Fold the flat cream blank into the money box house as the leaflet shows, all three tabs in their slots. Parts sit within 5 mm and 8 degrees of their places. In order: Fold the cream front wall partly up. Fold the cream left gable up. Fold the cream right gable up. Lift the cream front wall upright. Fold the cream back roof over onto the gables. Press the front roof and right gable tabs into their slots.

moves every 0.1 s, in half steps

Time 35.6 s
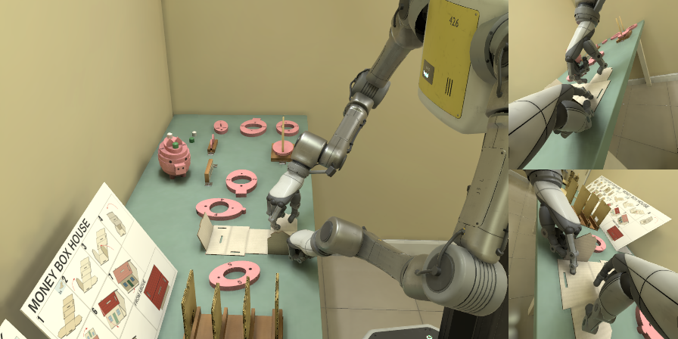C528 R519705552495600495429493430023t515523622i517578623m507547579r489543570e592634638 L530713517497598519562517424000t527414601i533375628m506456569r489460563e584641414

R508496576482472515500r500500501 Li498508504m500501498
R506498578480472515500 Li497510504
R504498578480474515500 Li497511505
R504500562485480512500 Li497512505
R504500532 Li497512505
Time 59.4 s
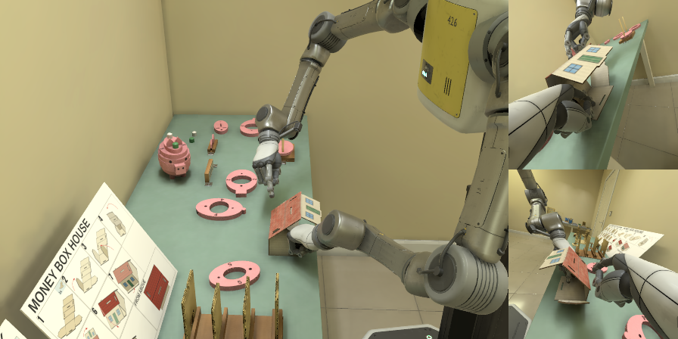C528 R514687568523589460455474415000t527586602i531618631m505544571r490541564e560594654 L530710519496598519564517425000t527415602i529392634m506457569r489460563e586642415

R537496535504536487500 L520500495507502509500i501495499
R541500533504536485500 L528504494505504509500i502490497e535508493
R540502531504534487500 L528502486505508505500t500499500i502490497
R540504527504534487500 L525502475506512501500i502494498
R541508523504534485500 L523496459504514499500i501497499
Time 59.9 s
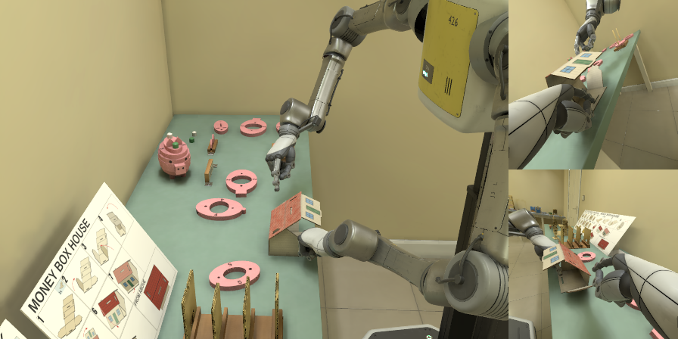C528 R524686577520588457428484433000t527586602i531618631m505544571r490541564e578592663 L536711516492597525559525423000t527415602i531383631m506456569r489460563e593642411

R543514517502534486500 L521492443502516502500
R548524512500534484500 L508484426499522504500
R551534507498534484500 L494474420497528506500
R553542503496534484500 L480458426497528510500
R549542502496532484500 L476444439498526514500
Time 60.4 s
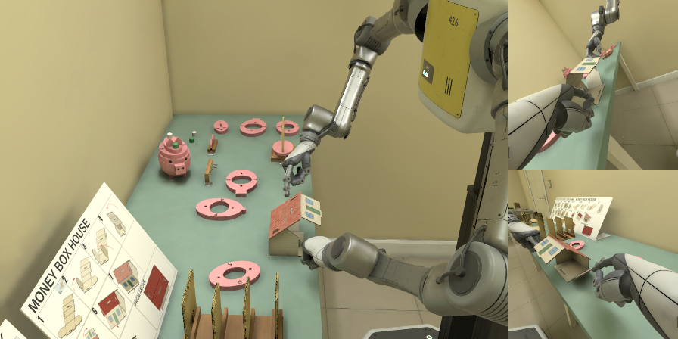C528 R537695580519584450408498461000t527586602i531618631m505544571r490541564e598600664 L536704498490596525539527412000t527414602i531382631m506456569r489460563e585626394

R532526500497520490500 L472430457500524516500
L469420476501522520500
R502500500 L466420504503520522500
L470428532503516522500
L471434554503514520500
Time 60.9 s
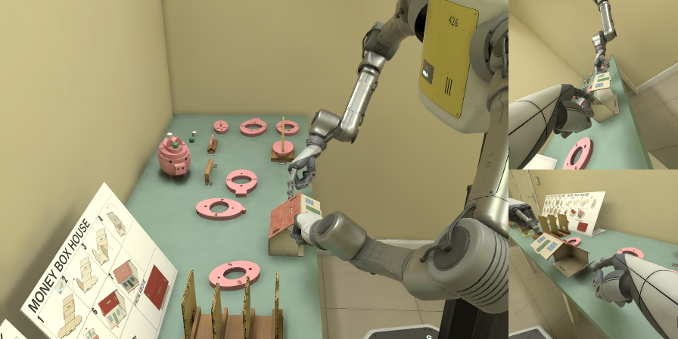C528 R540697580519583447406500466000t527586602i531618631m505544571r490541564e605604662 L528686496479593529519533407000t527414602i531382631m506456569r489460563e575611387

L476442562505510520500
L485464540504506512500
L496486515
hold
hold
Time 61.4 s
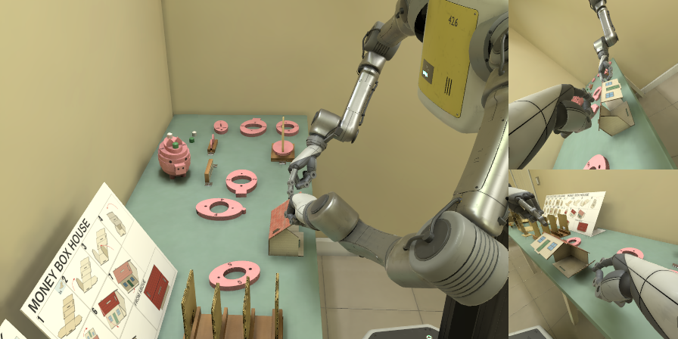C528 R540697580519583448406500466000t527586602i531618631m505544571r490541564e605604662 L524678505473591532511536407000t527414602i531381631m506456569r489460563e569611390

L504500497500500502500
hold
Lt497510511
Lt493527523
Lt493529523
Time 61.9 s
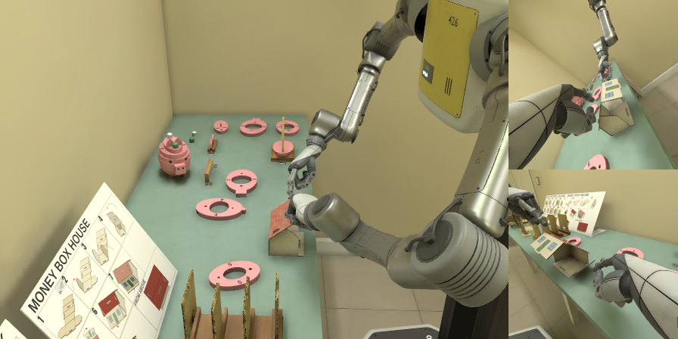C528 R540697580519583448406500466000t527586602i531618631m505544571r490541564e605604662 L524678505472591532511536407000t523430618i531381631m506457569r489460563e570612390

Lt494529517
Lt495526510
Lt496524506
Lt497517503
hold
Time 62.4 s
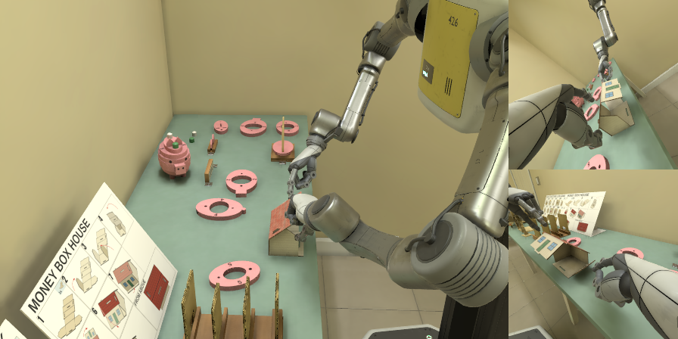C528 R540697580519583448406500466000t527586602i531618631m505544571r490541564e605604662 L524678505472591532511536407032t516467633i531381631m506457569r489460563e570612390

Lt500503500
hold
Lt500502501
Lt499503502
hold
hold
hold
L502498498
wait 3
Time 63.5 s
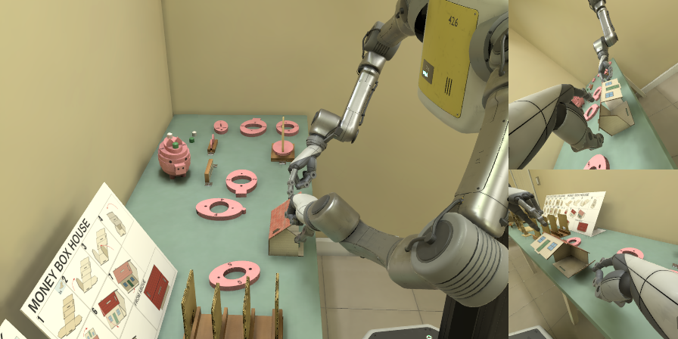C528 R540697580519583448406500466000t527586602i531618631m505544571r490541564e605604662 L524678505472591532511536407036t515471635i531381631m506457569r489460563e570611390

L504506534500502500500
L507514570500504500500
L507516582
L505512570500502500500
L507508554
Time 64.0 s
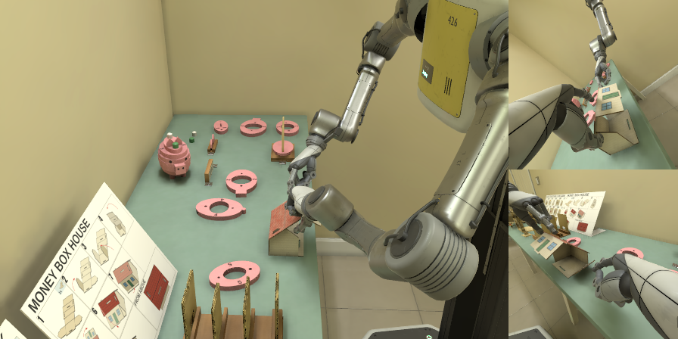C528 R540697580519583448406500466000t527586602i531618631m505544571r490541564e605604662 L525681519473591532509536407036t515471635i531381631m506457569r489460563e564618401

R503500496 L505506540
R504512481500502500500 L503512522496504503500
R506524469 L497522508492508503500
R505532463500502500500 L494526501491512505500
R505530463500502500500 L494528499491512505500
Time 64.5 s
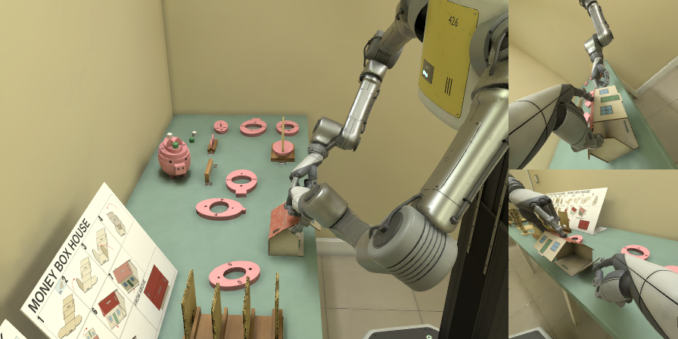C528 R540702574518583447405500467000t527586602i531618631m505544571r490541564e606610659 L524686525472591530502531405037t515471635i531379630m506457569r489460563e559619407

R503514463 L496530501490512503500
R503496463 L496530501488510504500
R502486466 L496520501
R500482468 L498510498
R500482468 L500504498496500501500
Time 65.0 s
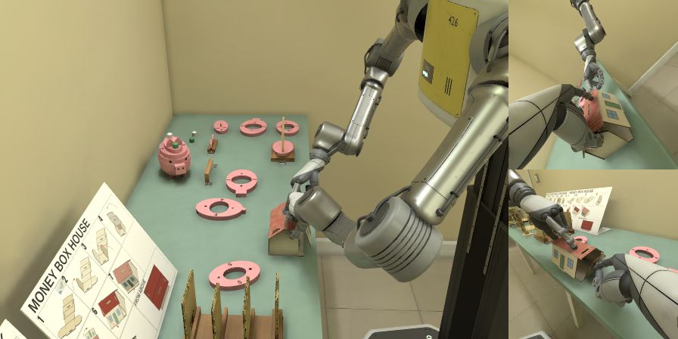C528 R540701565518583447405500468000t527586602i531618631m505544571r490541564e606616655 L523691526472592527496527404038t515471635i531378629m506457569r489460563e554617410

R500486472
R500490482
hold
R502498498
Ri501501500
Ri502501500
Ri502501500
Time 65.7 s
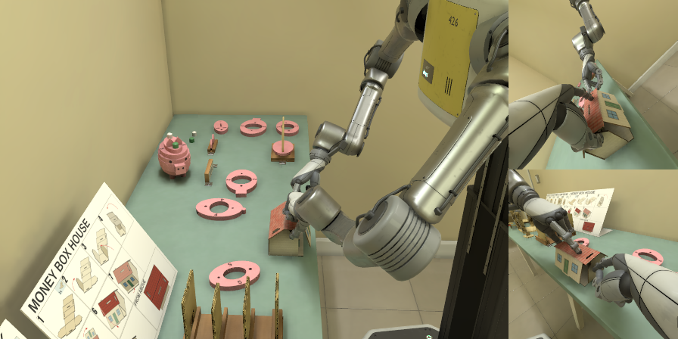C528 R540700562518583447405500468000t527586602i530618631m505544571r490541564e606617655 L523691526472592527495527404038t515471635i531378629m506457569r489460563e553617411

Ri502502500 L501506496
L501512496
L502516498
Ri502503499 L502518498
R501498496 L502516498
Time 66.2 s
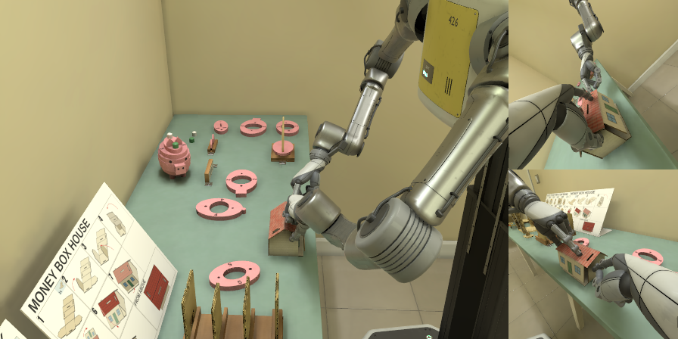C528 R540700562518583447405500468000t527586602i531618632m505544571r490541564e606617655 L523693526472592527496527404038t515471635i530377629m506457569r489460563e554618411

R501498492i502502499
R500498488
R500500484i503504498
R500500482i503503498
R500498482i504503498 Lt500499499
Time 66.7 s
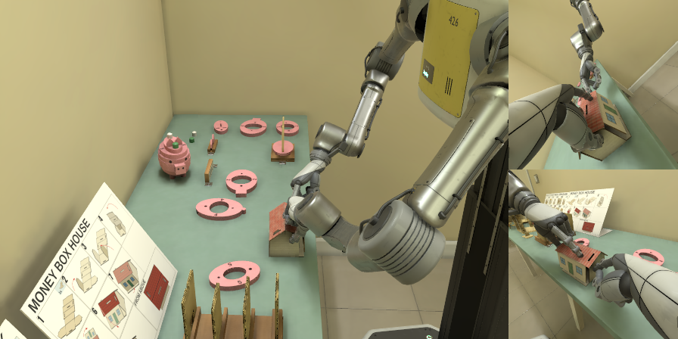C528 R540700561517583447405500469000t527586602i529619631m505544571r490541564e606618654 L523693525472592528496528404039t515472635i529377629m506457569r489460563e555619411

R502498482500498500500i505502498
R501500480i505501499
R502498482i506500499 Lt501496499
hold
Ri507499500
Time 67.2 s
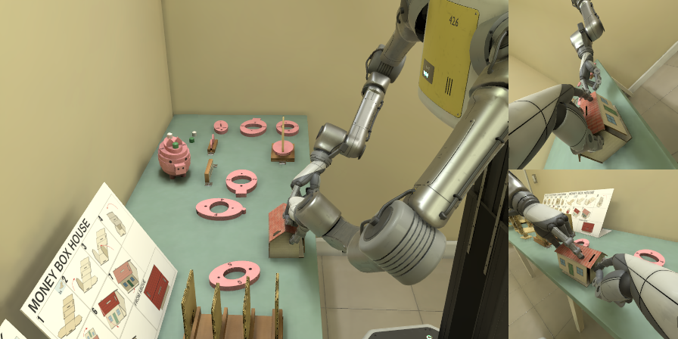C528 R539700559516583447404500470000t527586602i528619630m505544571r490541564e607620652 L523693525472592528496528404041t514474634i529378629m506457569r489460563e556619411

Ri508501500
hold
R504500487i508500500
R504500483i509499500
R504500481
R504500481i510499500
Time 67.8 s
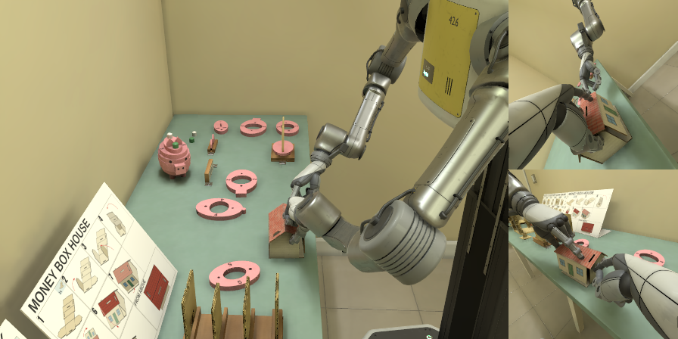C528 R539700559516583447404499471000t527586602i528619631m505544571r490541564e608621652 L523693525472592528496528404041t514475634i529379630m506457569r489460563e556619411

Ri510498501
Ri511498501
Ri511499500
Ri512500500
R506500481i512500499
R505500479i513500499 L501506504
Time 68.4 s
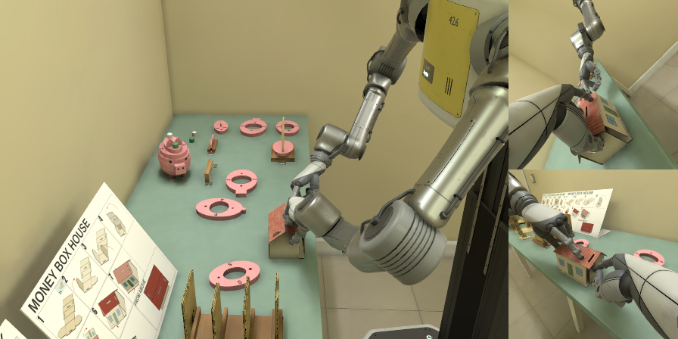C528 R539700558515583446404499472000t527586602i530618632m505544571r490541564e608621651 L523693525472592528496528404042t514476634i530380630m506457569r489460563e556619410

R505500479i513500499
Ri512500499
L503504506
R504498483 Li501500500
Ri512501498
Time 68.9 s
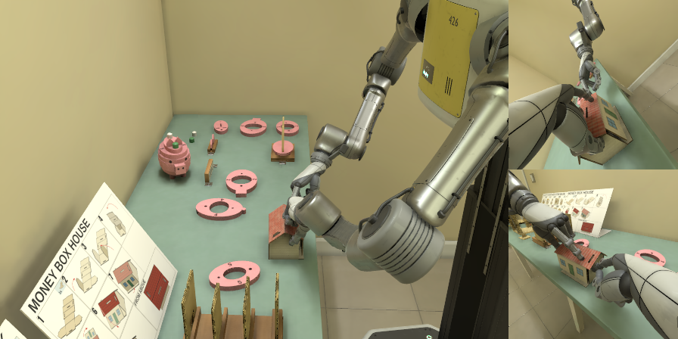C528 R539700558516583447404500472000t527586602i531617632m505544571r490541564e608622651 L523693525472592526496526404043t514478634i530381630m506457569r489460563e555618411

hold
R506498487 L499506504
R505498491 L495508505
R506498497 L495510505498498500500
R504496499 L495512505498494500500
R504496499i509500499 L497514504496492501500
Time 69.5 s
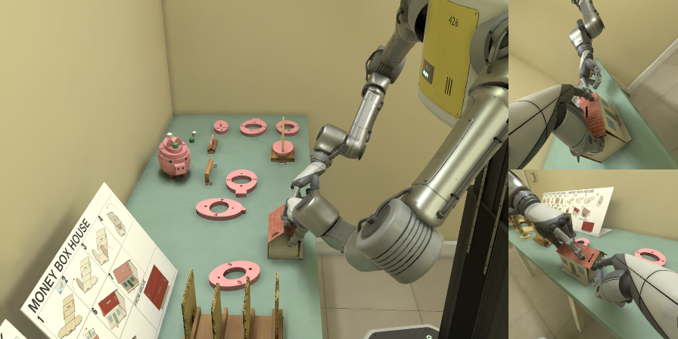C528 R539700558517583447404501471000t527586602i535619630m505544571r490541564e607620652 L522694525472592526497526403043t514478634i532380630m506457569r489460563e555619411

Ri508499500 L499514504496492501500
L501512504496492501500
Ri507498500 L501510504
Ri506498500
Ri505498500
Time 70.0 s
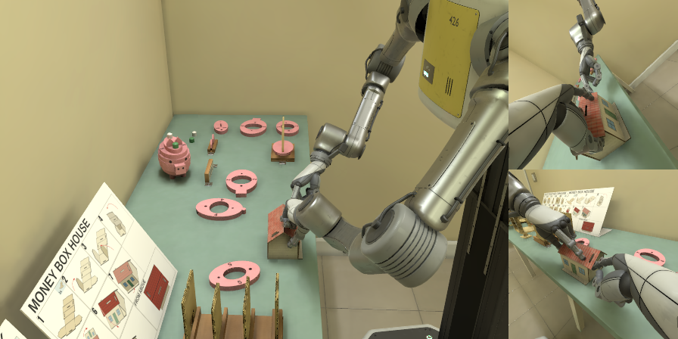C528 R540700559517583447405500470000t527586602i535620630m505544571r490541564e606620652 L522695525471593524500526403043t514477634i533379629m506457569r489460563e557621412

hold
R503496506i504497501 L502506502502498500500
R504492528i504497501 L507502495510498501500
R500476546 L510496481512498500500
R497452553i499499500 L511490464508498501500
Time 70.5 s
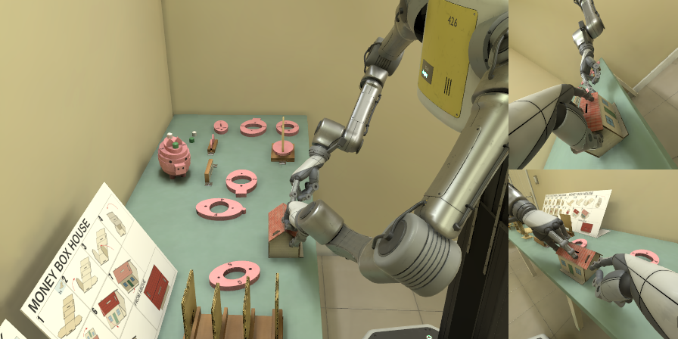C528 R539697566517583447405500469000t527586602i539617631m505544571r490541564e606615656 L523695523471591531500532405035t515470633i531380630m506457569r489460563e562624409

R492434549505494505500i495501500 L510476450
R489428540510486513500i493502500 L509462442
R486428534515482518500 L506444439500498498500
R486426530515480518500 L510432440499494494500
R491440521512484515500i499500500 L513424442499490490500
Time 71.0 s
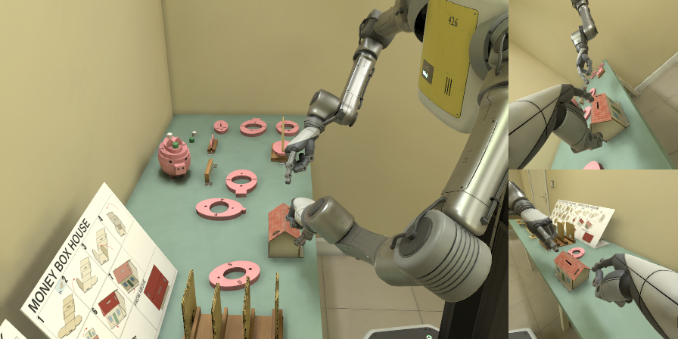C528 R536679576513590458410492456000t527586602i532619631m505544571r490541564e602596666 L525682508472591530504532405035t515469633i531380630m506457569r489460563e565614395

R497468508 L515422444498486488500
R502492502500498502500 L512438456499488490500e498436458
L509468479499494494500
hold
hold
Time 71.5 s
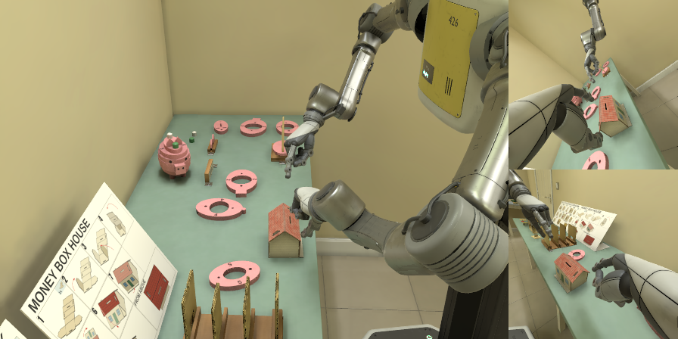C528 R535677577512590459411491454000t527586602i531619631m505544571r490541564e601591667 L527672501476593527512531406035t515469633i531380630m506457569r489460563e565601386

hold
hold
hold
hold
R504498499 L502498498
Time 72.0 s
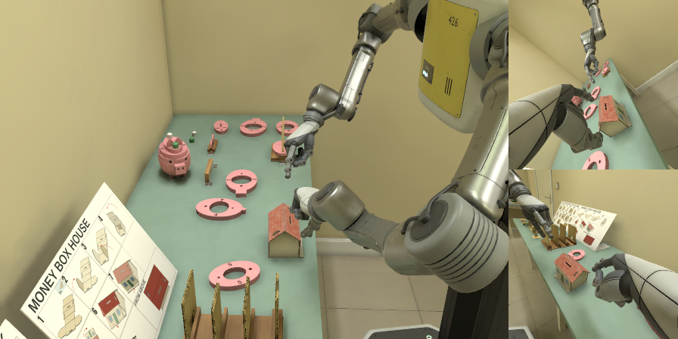C528 R535677577512590459411491454000t527586602i531619631m505544571r490541564e601591667 L527672501476593527512531406035t515469633i531380630m506457569r489460563e565601386

hold
hold
hold
hold
hold
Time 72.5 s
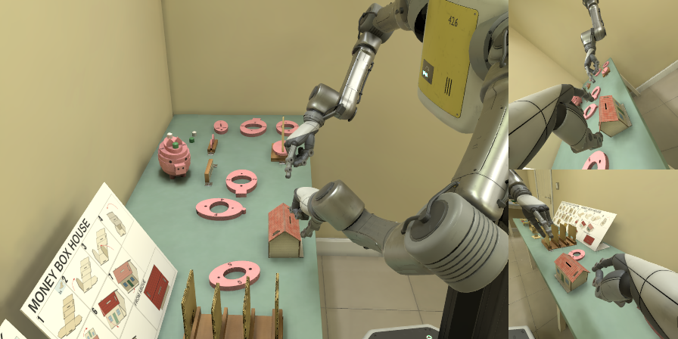C528 R536677577512590459411491454000t527586602i531619631m505544571r490541564e601591667 L527672501476593527512531406035t515469633i531380630m506457569r489460563e565601386

done
